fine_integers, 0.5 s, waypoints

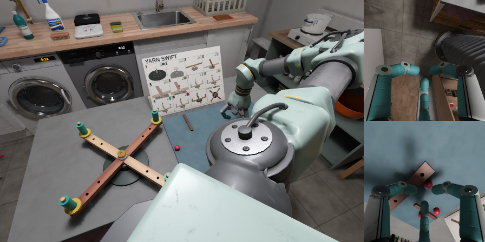R 126 -672 59, -1 0 -100, 90 -44 0, 34, tips 0 -25 133, 22 12 133, -22 13 133. L 381 317 295, 0 0 -100, 3 -100 0, 22, tips 0 19 133, 17 -10 133, -16 -9 133. Base. Head -61 47. Camera 62 -71 635, 33 -59 -73, -87 -49 0
12569,-67156,5925,-26630,-16627,72,3389,0,-2486,13295,2184,1202,13271,-2162,1263,13279,38128,31739,29537,-31413,-419,47,2226,0,1887,13276,1699,-963,13275,-1643,-950,13292,0,0,0,-10571,8196

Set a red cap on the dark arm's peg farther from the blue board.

12717,-66985,5879,-26626,-16634,72,1744,0,-1586,13796,1284,802,13571,-1362,763,13579,38127,31758,29531,-31416,-421,35,2237,0,1941,13313,1690,-950,13274,-1627,-1012,13324,-16,-10,-1,-10568,8196
